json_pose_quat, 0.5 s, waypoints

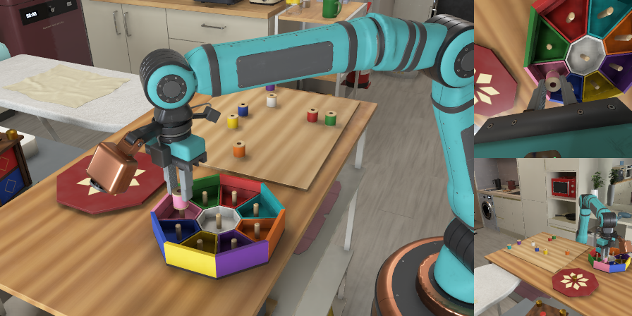R 671 490 78, 0 0 -100, -96 27 0, 27. Base. Camera 288 1107 579, 34 -79 -52, -93 -38 -2
{"arm": {"position": [0.671, 0.490, 0.078], "rotation": [0.003, 0.602, -0.798, 0.001], "gripper": 0.027}, "base": [0.000, 0.000, 0.000]}

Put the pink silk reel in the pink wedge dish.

{"arm": {"position": [0.671, 0.489, 0.074], "rotation": [0.001, 0.602, -0.798, 0.000], "gripper": 0.000}}
